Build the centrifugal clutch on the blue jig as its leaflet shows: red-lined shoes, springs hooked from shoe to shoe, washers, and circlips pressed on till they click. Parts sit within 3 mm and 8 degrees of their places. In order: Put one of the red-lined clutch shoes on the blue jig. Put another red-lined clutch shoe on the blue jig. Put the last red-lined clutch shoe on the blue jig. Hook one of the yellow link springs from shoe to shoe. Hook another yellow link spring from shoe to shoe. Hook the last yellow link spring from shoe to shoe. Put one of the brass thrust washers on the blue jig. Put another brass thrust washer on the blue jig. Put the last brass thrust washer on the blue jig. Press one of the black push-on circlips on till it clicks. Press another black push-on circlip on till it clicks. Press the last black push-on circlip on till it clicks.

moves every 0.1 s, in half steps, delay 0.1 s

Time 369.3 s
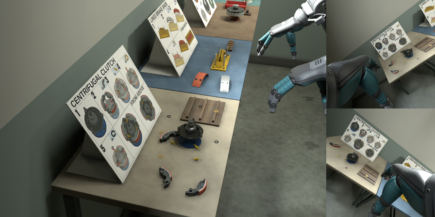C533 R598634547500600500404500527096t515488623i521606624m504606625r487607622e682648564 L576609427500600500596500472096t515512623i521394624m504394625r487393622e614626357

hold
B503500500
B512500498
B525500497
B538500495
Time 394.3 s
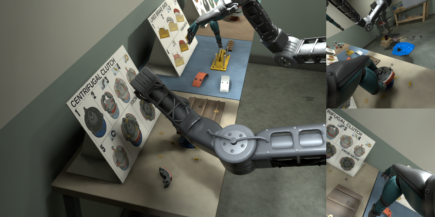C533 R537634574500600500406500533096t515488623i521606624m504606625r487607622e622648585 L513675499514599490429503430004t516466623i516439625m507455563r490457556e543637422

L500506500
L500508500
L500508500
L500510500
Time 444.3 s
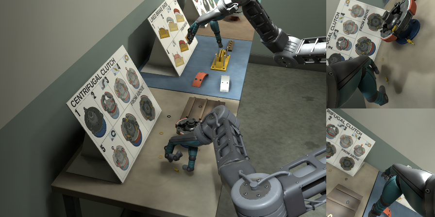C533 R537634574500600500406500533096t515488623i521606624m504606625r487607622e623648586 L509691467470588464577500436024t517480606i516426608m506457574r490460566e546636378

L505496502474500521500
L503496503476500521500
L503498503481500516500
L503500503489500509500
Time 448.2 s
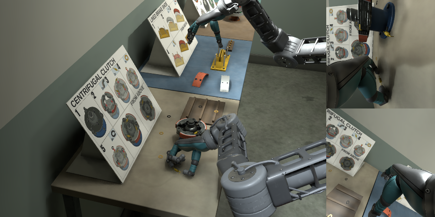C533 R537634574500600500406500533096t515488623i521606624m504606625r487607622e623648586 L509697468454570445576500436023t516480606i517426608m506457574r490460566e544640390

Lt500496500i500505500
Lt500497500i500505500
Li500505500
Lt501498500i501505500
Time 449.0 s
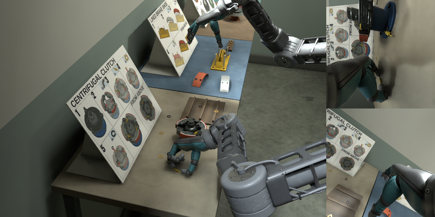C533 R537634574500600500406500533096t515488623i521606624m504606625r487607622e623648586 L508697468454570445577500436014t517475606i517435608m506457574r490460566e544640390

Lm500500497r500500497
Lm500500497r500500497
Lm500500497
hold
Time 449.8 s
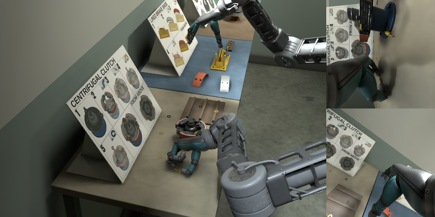C533 R537634574500600500406500533096t515488623i521606624m504606625r487607622e623648586 L509697468454570445577500436013t518474607i518434609m506456566r490459559e544640390

L506466515502502495500
L504460526506506487500
L500464537509512475500
L497466546512516467500
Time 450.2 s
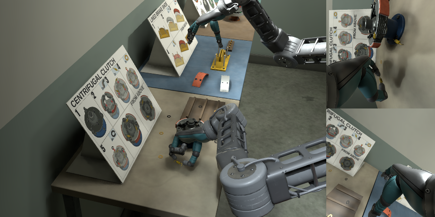C533 R537634574500600500406500533096t515488623i521606624m504606625r487607622e623648586 L510690472457574448574496433013t518474607i518434609m506456566r490459559e543638391

L495468547515518464500
L497468546517518463500
L497470546518520465500
L495470547519522466500
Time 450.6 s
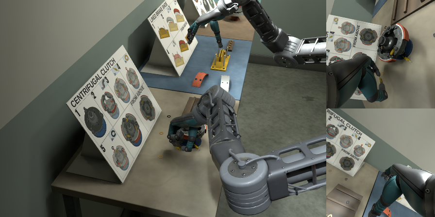C533 R537634574500600500406500533096t515488623i521606624m504606625r487607622e623648586 L510684482472588461563486424013t518474607i518434609m506456566r490459559e542635391

L495470547519522466500
L495470547521520468500e496490506
L495470547522522469500
L495472545524522469500
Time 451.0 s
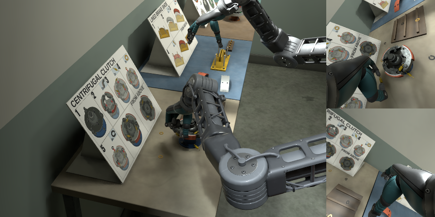C533 R537634575500600500406500533096t515488623i521606624m504606625r487607622e623648586 L510678493489597478547485413013t518474607i518434609m506456566r490459559e541633393

L496474545525522471500
L497476546526522472500
L497480546526524474500
L496498538521520478500
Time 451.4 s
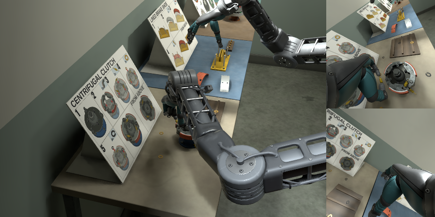C533 R537634574500600500406500533096t515488623i521606624m504606625r487607622e622648586 L510673503507600495529493404013t518474607i518434609m506456566r490459559e541634397

L498522522514512486500
L499530509
hold
L500504500
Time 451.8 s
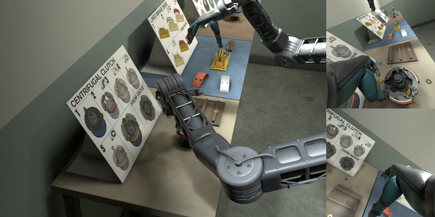C533 R537634574500600500406500533096t515488623i521606624m504606625r487607622e622648586 L510676508516599503521499402013t518474607i518434609m506456566r490459559e542638401

hold
hold
R500500500 L510508503502502499500
L519516503502504499500t499498499i501505497m500499500
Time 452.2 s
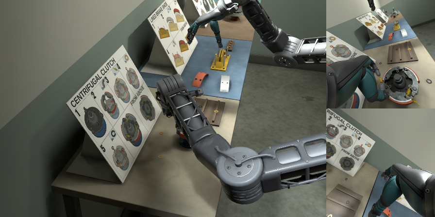C533 R537634574500600500406500533096t515488623i521606624m504606625r487607622e623648586 L510676508516599503521500402013t518474607i518434609m506456566r490459559e542639401

L520518503
L513516501500502500500
hold
hold
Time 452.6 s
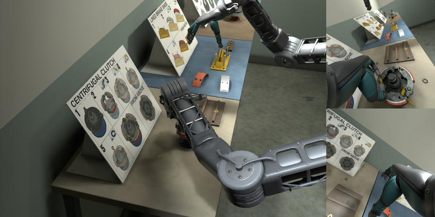C533 R537634574500600500406500533096t515488623i521606624m504606625r487607622e622648586 L513680509516599503519500402014t517474607i518434608m506456566r490459559e543641400

L501500502
hold
hold
L500502500
L500504500499500503500
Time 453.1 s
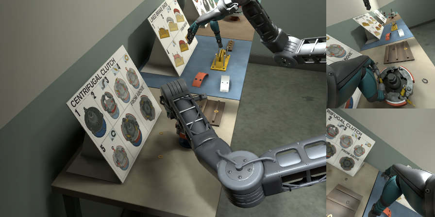C533 R537634574500600500406500533096t515488623i521606624m504606625r487607622e622648586 L513680509516599503519500402014t517474607i518434608m506456566r490459559e543641401

L500508500
L502508499
L500508500501500502500
L500506500499500503500
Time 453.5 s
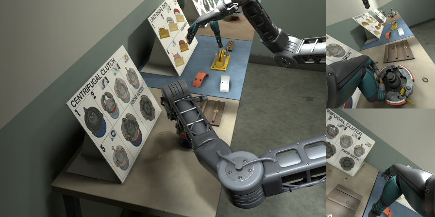C533 R537634574500600500406500533096t515488623i521606624m504606625r487607622e622648586 L513681509515599503519500402014t517474607i518434608m506456566r490459559e543641400

hold
hold
Lt499498499i500504499
Lt500499500i500501500
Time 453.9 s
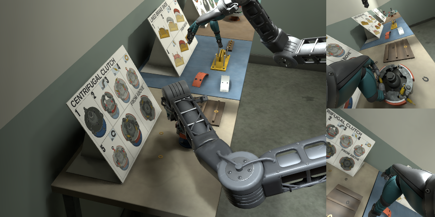C533 R537634574500600500406500533096t515488623i521606624m504606625r487607622e622648586 L513682509514599502519500402014t517474607i518434608m506456566r490459559e543641400

Lt500501500i500499500
Lt500503500i500497499
Li500497500
Li500498500
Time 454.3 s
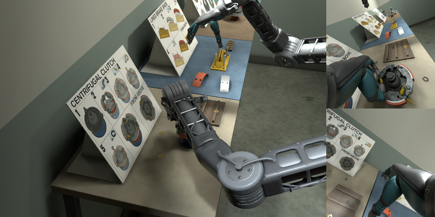C533 R537634574500600500406500533096t515488623i521606624m504606625r487607622e622648586 L513682509514599502519500402016t517476607i518432608m506456566r490459559e543641400

L500498500
L496490500
L491478499i500499500
L481470497t500499500m500501504r500501503
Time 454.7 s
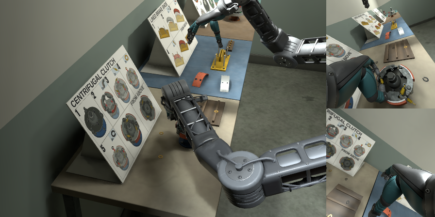C533 R537634574500600500406500533096t515488623i521606624m504606625r487607622e622648586 L513681509514599502519500402018t517477607i518431608m506456566r490459559e543641401

L477472496m500501505r500501505
L483484496i499500500m500500506r500501505
L493494499m500500504r500500504
Lt500499499m500500503
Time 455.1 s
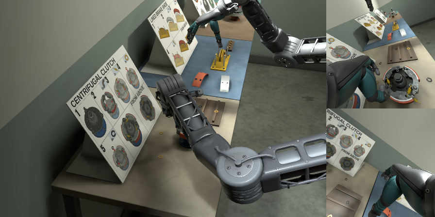C533 R537634574500600500406500533096t515488623i521606624m504606625r487607622e622648586 L509676508514599502519500402017t517476607i517430608m506456572r490460564e542639401

hold
L500496500t500496500i500504500r500500501
L500474500t500498499i501503499r500500499
L504450498501496502500t500497500i500503500r500500501
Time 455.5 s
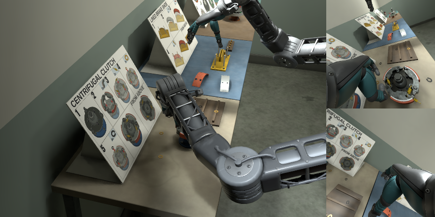C533 R537634574500600500406500533096t515488623i521606624m504606625r487607622e622648586 L509675508514599502519500402014t517474607i517432608m506457574r490460566e542639402

L521438489502480504500t500499499i500502499r500500499e495472465
L544448476502460506500t500499500i500501500r500500501e501480439
L570484461505440507500i500502500m500500499r500500499e519526430
L587522454507424508500t500501500i500500501m500500501r500500501e535568438
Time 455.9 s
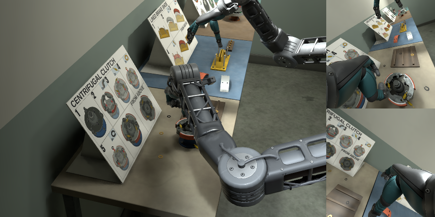C533 R537634574500600500406500533096t515488623i521606624m504606625r487607622e623648586 L515664505509599506537502407011t517472606i517434607m506457574r490460566e541634395

L593540454511416506500t500500501m500500501e540576449
L590542455515416505500m500500501
L571542458516418502500
L552544464517418500500
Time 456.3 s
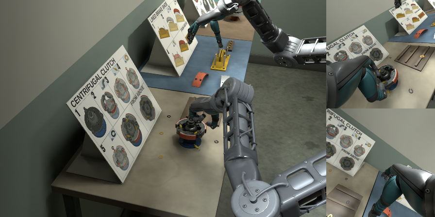C533 R537634574500600500406500533096t515488623i521606624m504606625r487607622e623648586 L533672495499599517582511443011t517472607i517434608m506457574r490460566e549648384

L532546472519416499500
L516550476520416496500e531560535
L503550480523418493500e533556538
L493550483525420492500e535556540
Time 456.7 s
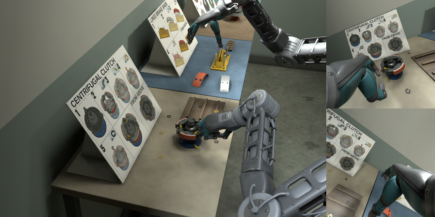C533 R537634575500600500406500533096t515488623i521606624m504606625r487607622e622648586 L538681490487595528599513500011t517472607i517434608m506457574r490460566e555660388

L486548493526424489500e538554545
L483542505524434490500e535544549
L478528520517456493500e521526547
L475514529507478497500
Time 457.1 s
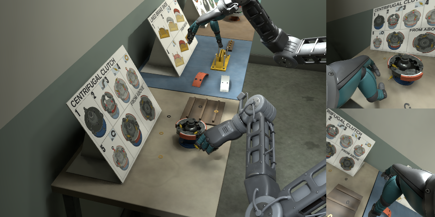C533 R537634575500600500406500533096t515488623i521606624m504606625r487607622e622648586 L535689490477590536587502549011t517472607i517434608m506457574r490460566e563671396

L481504523
hold
L500500500500500500500
hold
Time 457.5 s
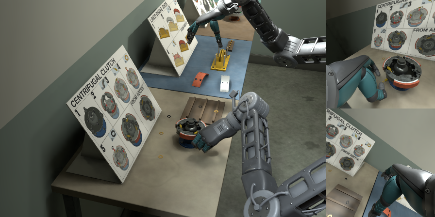C533 R537634575500600500406500533096t515488623i521606624m504606625r487607622e623648586 L532690493476590536584500554011t517472607i517434608m506457574r490460566e563672402

L500502500
L491512506503504501500
L482524509503508501500
L480528510503508501500
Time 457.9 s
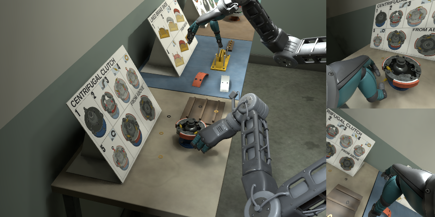C533 R537634575500600500406500533096t515488623i521606624m504606625r487607622e623648586 L531692494476589538585500553011t517472607i517434608m506457574r490460566e564672402

L485526510503506501500
L491522510
L496518506
L499512503
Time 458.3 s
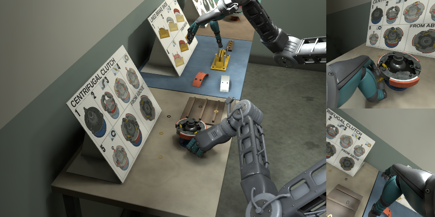C533 R537634574500600500406500533096t515488623i521606624m504606625r487607622e623648586 L528697496477589540587500550011t517472607i517434608m506457574r490460566e564673400

L500508500
L500506500
hold
L500502500
hold
Lt500495500i500506500
hold
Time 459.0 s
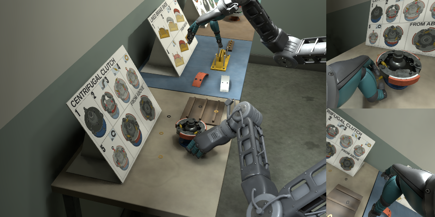C533 R537634574500600500406500533096t515488623i521606624m504606625r487607622e623648586 L528698496477589540587500550011t517472607i517434608m506457574r490460566e565673400

L498504501i501506500
Li501506500
Lt500499500i501505500
Lt500498500i501505500
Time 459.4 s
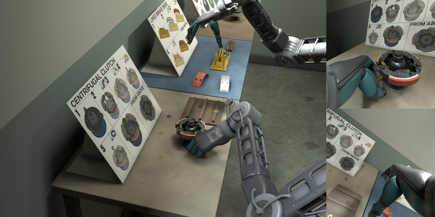C533 R537634574500600500406500533096t515488623i521606624m504606625r487607622e623648586 L527698496477589540587500550003t518467606i518441608m506457574r490460566e565673400

Lt500497500i501505500
Lt500496500i500505499
L501504502t500500499i500501499m500500499r500500499
Lt500498499i500502498m500500497r500500497
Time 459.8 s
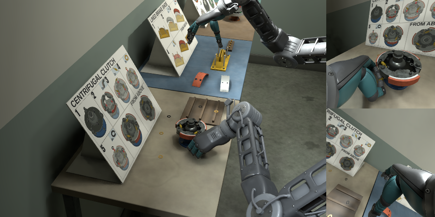C533 R537634574500600500406500533096t515488623i521606624m504606625r487607622e623648586 L527698496477589540587500550000t518465607i519446609m506457574r490460566e565673400

hold
Lt500497499i500503499m500500497r500500497
Lm500500497r500500497
hold
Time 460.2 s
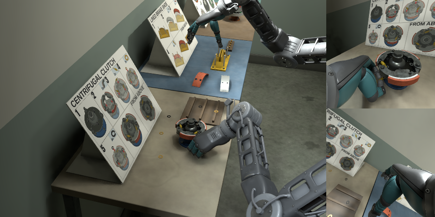C533 R537634574500600500406500533096t515488623i521606624m504606625r487607622e623648586 L527699497477589540587500550000t518465606i519446608m507456571r490459563e565673401

Lm500500497r500500497
L500500500
L501494497
L503490492500502500500m500499498r500499499
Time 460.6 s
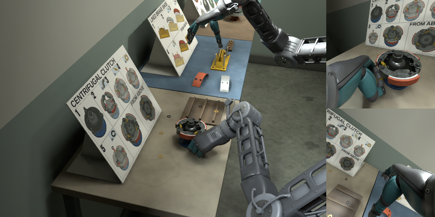C533 R537634574500600500406500533096t515488623i521606624m504606625r487607622e623648586 L527698496477589540587500550000t518465606i519447608m507456568r490459560e565673401

L510488481498506501500t500498500m500500499r500499500
R500500500 L514488471492514501500
L510492466484536502500m500500501r500500501
L502494469477558503500t500497499
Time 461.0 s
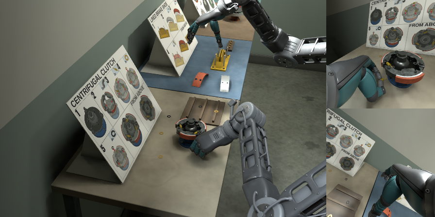C533 R537634575500600500406500533096t515488623i521606624m504606625r487607622e623648586 L530696492480590538590502543000t518465606i519447608m507456567r490459559e564672397

L498496468473574502500e472444414
L496498469475582502500e474434414
L496498469478584500500e480430413
L497498471483584496500
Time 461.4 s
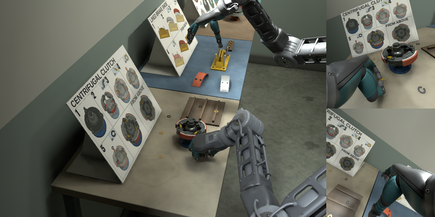C533 R537634575500600500406500533096t515488623i521606624m504606625r487607622e623648586 L530696486495596527599508491000t517464606i519447608m507456567r490459560e560662381

L498498475487578494500
L495500478491566493500i501503499
L498504486495548493500i501504498
L499510492498528494500m500500499r500500499
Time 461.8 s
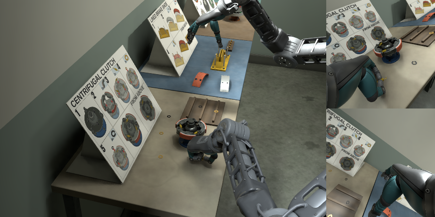C533 R537634574500600500406500533096t515488623i521606624m504606625r487607622e623648586 L530696480510598517582501442000t517464606i519447608m507456567r490459560e558650367

L500514496501512497500i500503498
L499512498501504497500t500498499i500502499
L500508500t500499500i500501500m500500501r500500501
Lt500501500i500499500m500500501r500500501
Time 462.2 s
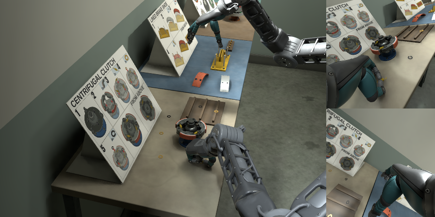C533 R537634575500600500406500533096t515488623i521606624m504606625r487607622e623648586 L530698479514598516576500435000t517464606i519447608m507456567r490459559e558648365

Lt500503500i500497500
Lt500506500i500495500
Lt500509502i499490500m500500502r500501503
Lt500503500i499492499m500501505r500501504
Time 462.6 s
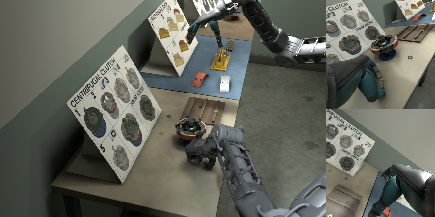C533 R537634575500600500406500533096t515488623i521606624m504606625r487607622e623648586 L530698479514598516576500435004t517469606i519443608m507456567r490459560e558648365

Lt500499500m500501505r500501504
L500498500m499500504r500500503
L499492498r500500502
L497484499
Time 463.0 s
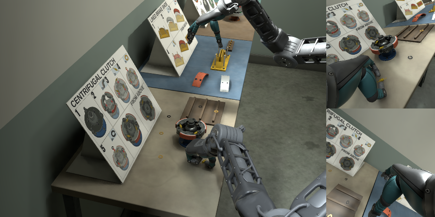C533 R537634575500600500406500533096t515488623i521606624m504606625r487607622e623648586 L530698479514598516576500435008t517470607i518436607m506457573r490460565e558648365

L497488499m500500501
hold
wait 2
Ri499500500m500493500r500499500
Ri497500500m500467494r500480501
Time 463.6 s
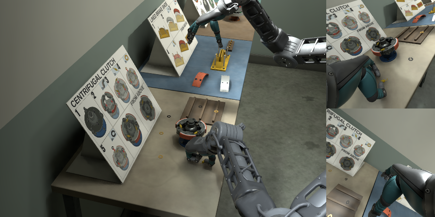C533 R537634575500600500406500533096t515488623i521606624m504606625r487607622e623648586 L530696479514598516576500435008t517469607i518436607m506457574r490460566e558648365

Ri495500500m501445473r501448487
Ri495500500m502449457r502438457
Rm502473461r502459447
Rm501492478r502486461
